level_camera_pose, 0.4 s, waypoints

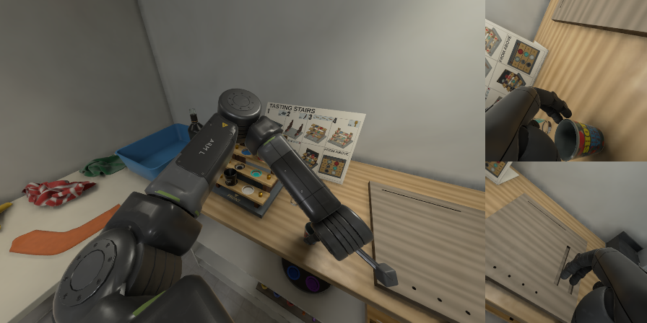R 485 278 -34, 4 100 8, 51 -9 85, 61, tips 14 9 124, 24 85 126, 6 85 125, -10 40 66, -21 39 60. L 196 456 266, -24 94 24, -71 0 -71, 62, tips 15 -8 124, 24 -85 125, 6 -85 125, -10 -40 66, -21 -39 60. Base. Head 46 34. Camera 511, -2 59 81, 100 3 0
R621569241504600508551491585061t500500500i500500500m500500500r500500500l500500500 L549614316476594524429500429062t500500500i500500500m500500500r500500500l500500500 B500500500 E500500

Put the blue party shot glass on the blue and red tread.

R621569242504600508551491585062t500499500l500500499 L549614316476594524429501429051t500494500i500505500m500505500l500499500
